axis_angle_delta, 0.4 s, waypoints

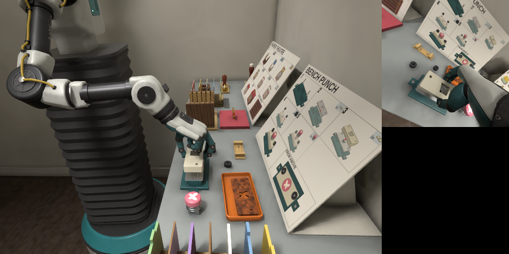R 423 -443 77, 0 0 -100, 100 -9 0, 44, tips 15 17 124, 23 76 125, 6 76 125, -10 42 56, -22 42 51. Base. Camera 439 -999 460, -3 88 -47, 100 0 -7

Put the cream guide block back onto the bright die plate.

position: -0.1 0.0 -0.1; rotation: -0.84 -0.48 0.25 0.1; gripper: 2.9; thumb: 0.2 2.5 -0.6; index: -0.1 -1.4 -0.3; middle: -0.1 -1.3 -0.4; ring: 0.0 0.0 0.0; little: 0.1 -0.1 0.1
base: 0.0 0.1 0.0
